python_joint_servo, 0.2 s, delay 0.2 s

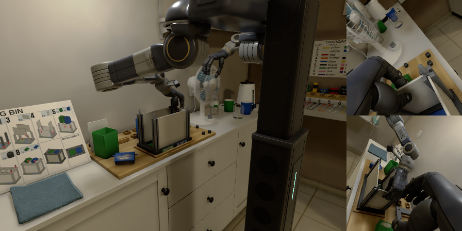R joints 97 77 -68 106 131 -87 -57, 340 -286 355, 10 29 -95, 30 90 31, 42, tips 15 18 124, 21 75 125, 4 75 125, -12 76 122, -28 78 110. L joints 17 74 -94 86 94 -47 -26, 418 -107 167, -4 -8 -100, -3 100 -8, 0, tips 14 -40 124, 22 -52 126, 8 -53 125, -10 -41 59, -21 -38 54. Torso joints 667. Base. Camera -317 658 449, 69 -67 -27, -70 -71 -2
right.servo_j([1.685, 1.336, -1.186, 1.848, 2.287, -1.511, -0.994])
right.gripper.move(0.042)
right.move_thumb(0.015, 0.018, 0.124)
right.move_index(0.021, 0.075, 0.125)
right.move_middle(0.004, 0.075, 0.125)
right.move_ring(-0.012, 0.076, 0.122)
right.move_little(-0.028, 0.078, 0.110)
left.servo_j([0.296, 1.290, -1.644, 1.493, 1.633, -0.812, -0.457])
left.gripper.move(0.000)
left.move_thumb(0.014, -0.040, 0.124)
left.move_index(0.022, -0.052, 0.126)
left.move_middle(0.008, -0.053, 0.125)
left.move_ring(-0.010, -0.041, 0.059)
left.move_little(-0.021, -0.038, 0.054)
torso.move(0.667)
base.move(0.000, 0.000, 0.000)

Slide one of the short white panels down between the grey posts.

right.move_thumb(0.015, 0.018, 0.125)
right.move_middle(0.004, 0.076, 0.125)
right.move_ring(-0.012, 0.076, 0.121)
left.servo_j([0.298, 1.290, -1.645, 1.495, 1.632, -0.811, -0.457])
left.gripper.move(0.006)
left.move_thumb(0.014, -0.035, 0.124)
left.move_index(0.023, -0.057, 0.126)
left.move_middle(0.007, -0.057, 0.125)
left.move_little(-0.020, -0.038, 0.054)
